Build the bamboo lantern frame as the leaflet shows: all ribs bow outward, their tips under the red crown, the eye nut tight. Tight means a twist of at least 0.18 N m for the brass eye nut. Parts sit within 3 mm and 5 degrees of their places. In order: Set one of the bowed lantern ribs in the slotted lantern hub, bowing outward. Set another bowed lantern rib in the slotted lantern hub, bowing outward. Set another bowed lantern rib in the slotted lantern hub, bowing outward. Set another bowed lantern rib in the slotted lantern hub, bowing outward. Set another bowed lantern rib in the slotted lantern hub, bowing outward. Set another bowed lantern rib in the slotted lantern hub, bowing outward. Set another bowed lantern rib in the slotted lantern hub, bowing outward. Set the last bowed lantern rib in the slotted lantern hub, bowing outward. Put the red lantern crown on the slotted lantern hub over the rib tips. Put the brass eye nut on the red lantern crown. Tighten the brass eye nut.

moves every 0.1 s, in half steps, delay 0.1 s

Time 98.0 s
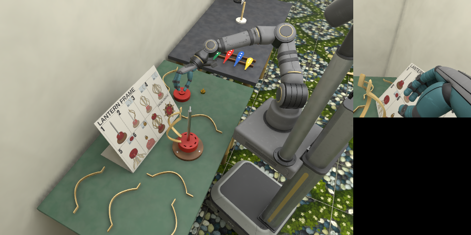C550 R508696457481580443409464480015t513525604i520553605m505553605e616659497

R494536600536522497500
R491544603535522495500
R487548602535522493500
R483554601531522492500
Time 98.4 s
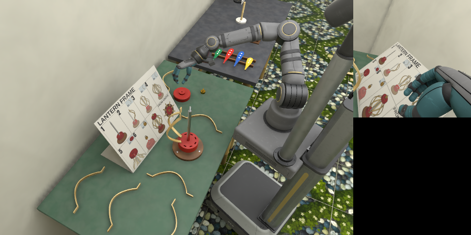C550 R507704476477591465406470485015t513525604i520553605m505553605e618653494

R480558598529522491500
R478564596528520489500
R475568591526520488500
R473574586525520486500
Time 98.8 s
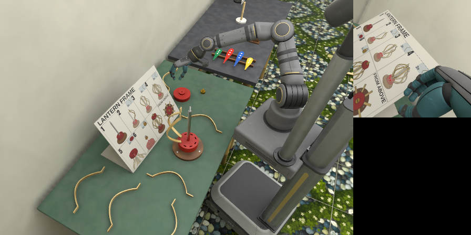C550 R503715495479597486403478493015t513525604i520553605m505553605e612652492

R470578581523522485500
R467584576521522483500
R467588570517522482500
R467590560515520483500
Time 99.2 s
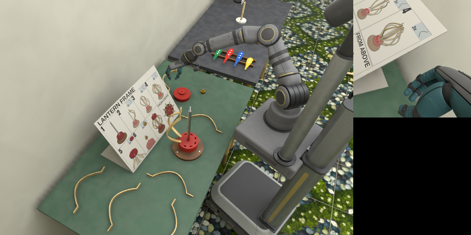C550 R498730511488599501401488504015t513525604i520553605m505553605e599654490

R470588550512520485500
R477582539508520486500
R482574528505518489500
R488564520502516492500
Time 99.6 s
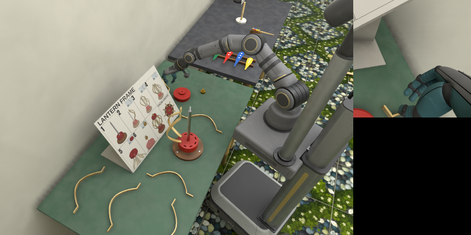C550 R493746520499600508401498516015t513525604i520553605m505553605e585663487

R493552511501514496500
R496536505501512498500
hold
hold
